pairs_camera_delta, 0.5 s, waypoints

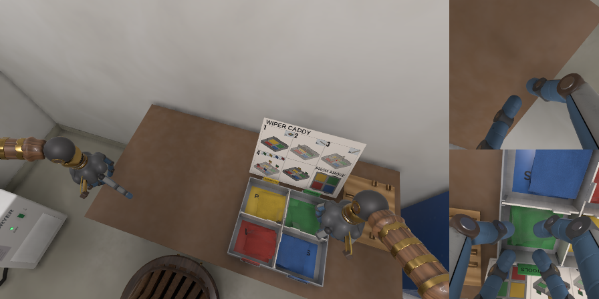R 375 281 868, -1 48 88, -57 -72 39, 42, tips 0 -31 179, 30 0 179, 0 30 179, -31 0 179. L -492 117 987, 4 41 91, -56 77 -32, 16, tips 0 18 179, 146 0 158, 0 -18 179, -146 0 157. Base. Camera 1090, 0 -48 -88

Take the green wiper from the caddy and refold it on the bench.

R: position x=+2 y=-12 z=+72 rotation rx=+0.1 ry=+4.0 rz=+6.6 grip=+1 thumb thumb_x=+0 thumb_y=+0 thumb_z=+0 index index_x=+0 index_y=+0 index_z=+0 middle middle_x=+0 middle_y=+0 middle_z=+0 ring ring_x=+0 ring_y=+0 ring_z=+0 | L: position x=+0 y=+0 z=-1 rotation rx=+0.0 ry=+0.1 rz=-0.1 grip=-1 thumb thumb_x=+0 thumb_y=+0 thumb_z=+0 middle middle_x=+0 middle_y=+0 middle_z=+0 ring ring_x=+0 ring_y=+0 ring_z=+0 | base forward=+0 left=+0 turn_left=+0.0
